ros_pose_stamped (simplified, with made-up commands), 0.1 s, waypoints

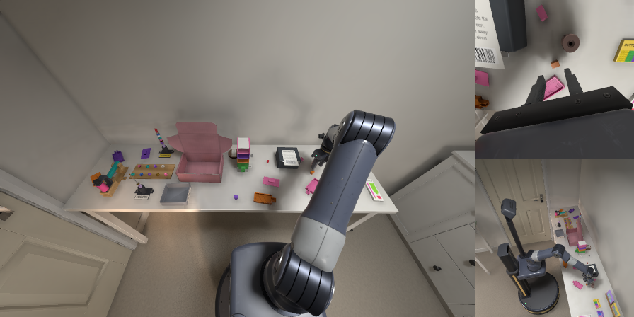R 556 -274 85, 1 1 -100, 36 -93 -1, 40. Base. Head 0 49. Camera 20 152 752, 66 0 -75, 0 -100 0
pose: {position: {x: 0.5558, y: -0.2742, z: 0.0851}, orientation: {x: -0.983, y: -0.182, z: -0.008, w: 0.004}}
gripper: {position: 0.0402}
base: {forward: 0.0000, left: 0.0000, turn_left: 0.000}
head: {pan: 0.001, tilt: 0.849}

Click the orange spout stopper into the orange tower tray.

pose: {position: {x: 0.5641, y: -0.2794, z: 0.0752}, orientation: {x: -0.980, y: -0.199, z: 0.002, w: 0.002}}
base: {forward: -0.0001, left: -0.0002, turn_left: 0.000}
head: {pan: 0.004, tilt: 0.850}
